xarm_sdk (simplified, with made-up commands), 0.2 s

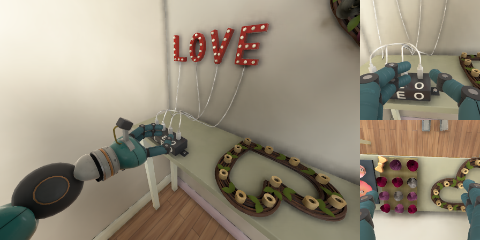R 396 -191 242, 0 0 -100, 0 100 0, 126, tips 0 -75 146, 12 74 147, -12 74 147. L 375 277 100, 99 2 -14, 0 -100 -9, 28, tips 0 23 145, 12 -22 146, -12 -22 146. Base. Head 39 29. Camera 179 57 310, 68 55 -48, 63 -78 0
right.set_servo_cartesian([395.7, -190.8, 242.3, 180.0, 0.0, 180.0])
right.set_gripper_position(850)
right.move_thumb(0.0, -74.9, 145.6)
right.move_index(11.5, 73.6, 146.7)
right.move_middle(-11.5, 73.6, 146.7)
left.set_servo_cartesian([374.8, 277.3, 100.1, -147.6, -80.5, -31.8])
left.set_gripper_position(187)
left.move_thumb(0.0, 23.0, 145.3)
left.move_index(11.5, -22.0, 146.4)
left.move_middle(-11.5, -21.7, 146.5)
base.move(0.0, 0.0, 0.0)
head.move(38.9, 29.0)

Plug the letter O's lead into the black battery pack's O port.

right.set_servo_cartesian([396.0, -190.5, 242.0, 180.0, 0.0, 180.0])
left.set_servo_cartesian([354.9, 278.0, 111.6, -154.5, -78.3, -25.0])
left.set_gripper_position(186)
left.move_thumb(0.0, 23.1, 145.1)
left.move_index(11.5, -22.1, 146.4)
left.move_middle(-11.5, -21.5, 146.5)
base.move(0.1, 0.1, 0.0)
